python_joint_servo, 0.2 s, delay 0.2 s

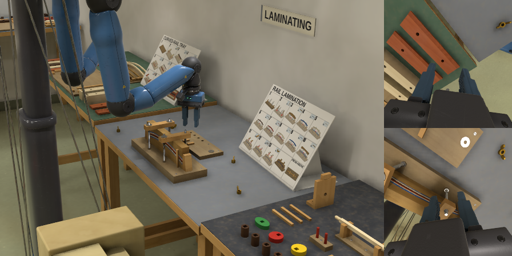R joints -10 2 110 0 -111 -35, 431 -152 163, 0 0 -100, 71 -71 0, 34. L joints 40 -3 121 0 -112 -92, 337 431 197, 8 6 -99, -78 -62 -10, 44. Torso joints 844. Base. Camera -539 -1961 935, 44 82 -36, 88 -47 1
right.servo_j([-0.178, 0.028, 1.912, 0.002, -1.938, -0.608])
right.gripper.move(0.034)
left.servo_j([0.702, -0.061, 2.119, 0.005, -1.957, -1.603])
left.gripper.move(0.044)
torso.move(0.844)
base.move(0.000, 0.000, 0.000)

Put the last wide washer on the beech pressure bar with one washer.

right.servo_j([-0.177, 0.193, 1.502, -0.003, -1.695, -0.610])
